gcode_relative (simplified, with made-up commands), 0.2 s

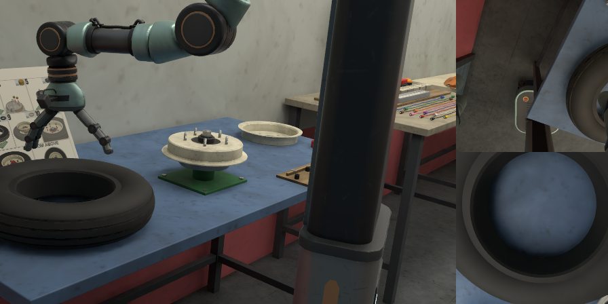R 505 -228 154, -11 -1 -99, 99 4 -11, 126, tips 0 -92 134, 12 91 136, -12 91 136. L 639 91 315, 0 0 -100, 0 -100 0, 126, tips 0 75 145, 12 -74 147, -12 -74 147. Base. Camera -177 851 528, 28 -92 -27, -94 -31 9

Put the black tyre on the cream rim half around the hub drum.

T1 G91 G1 X2.8 Y3.2 Z-2.1 A0.2 B-4.0 C-1.6 S126.1
T1 M100 (thumb) 0.0 3.3 2.3
T1 M100 (index) 0.0 -2.8 1.7
T1 M100 (middle) 0.0 -4.5 2.5
